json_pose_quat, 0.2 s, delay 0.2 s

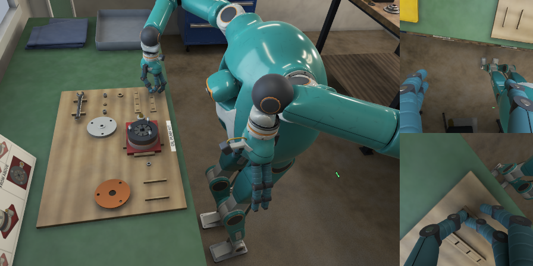R 341 -282 35, 1 0 -100, -70 71 -1, 7, tips 0 -7 146, 12 31 147, -12 4 144. L 233 399 265, 1 0 -100, 0 -100 0, 126, tips 0 75 145, 12 -74 147, -12 -74 147. Base. Camera 498 779 822, -25 -67 -69, -96 28 7
{"right": {"position": [0.341, -0.282, 0.035], "rotation": [0.004, -0.381, 0.925, -0.004], "gripper": 0.007, "thumb": [0.000, -0.007, 0.146], "index": [0.012, 0.031, 0.147], "middle": [-0.012, 0.004, 0.144]}, "left": {"position": [0.233, 0.399, 0.265], "rotation": [0.002, -1.000, 0.000, -0.005], "gripper": 0.126, "thumb": [0.000, 0.075, 0.145], "index": [0.012, -0.074, 0.147], "middle": [-0.012, -0.074, 0.147]}, "base": [0.000, 0.000, 0.000]}

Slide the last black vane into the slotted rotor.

{"right": {"position": [0.341, -0.280, 0.045], "rotation": [0.003, -0.381, 0.925, -0.002], "gripper": 0.000, "thumb": [0.000, -0.003, 0.144], "index": [0.012, 0.031, 0.146], "middle": [-0.011, -0.002, 0.142]}}
